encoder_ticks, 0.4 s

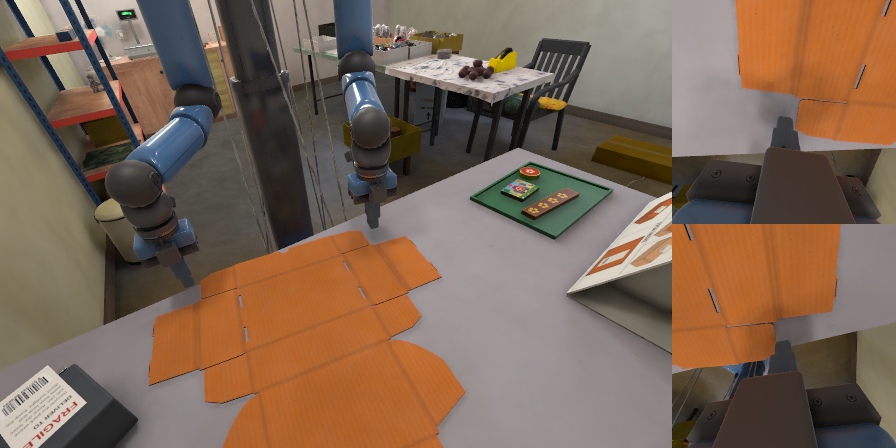R joints 30 -8 100 0 -92 -26, 341 -368 40, 0 1 -100, -7 -100 -1, 0. L joints -28 3 89 0 -92 14, 407 41 42, 0 1 -100, -25 -97 -1, 0. Torso joints 792. Base. Camera 891 -288 495, -71 34 -61, 49 87 -9
2392,1954,3184,2050,1003,1752,0,1728,2078,3055,2046,1007,2204,0,792,0,0,2048

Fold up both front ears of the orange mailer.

2398,1964,3110,2047,1068,1747,0,1726,2087,2978,2048,1079,2207,0,792,0,0,2048
